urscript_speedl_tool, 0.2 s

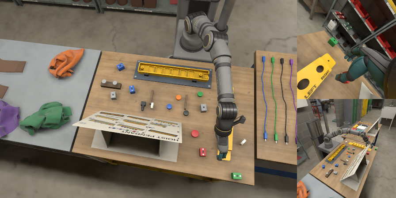R 246 954 154, 0 100 0, -8 0 -100, 55, tips 13 6 104, 20 73 105, 5 73 105. Base. Camera 1035, -6 92 38, 100 7 0

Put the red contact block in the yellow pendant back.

speedl(in_tool([0.003, 0.001, 0.061, 0.00, 0.00, 0.00]), a=5)
rq_move(81)
set_thumb([0.000, 0.000, 0.000])
set_index([0.000, 0.000, 0.000])
set_middle([0.000, 0.000, 0.000])
set_base([0.000, 0.000, 0.00])
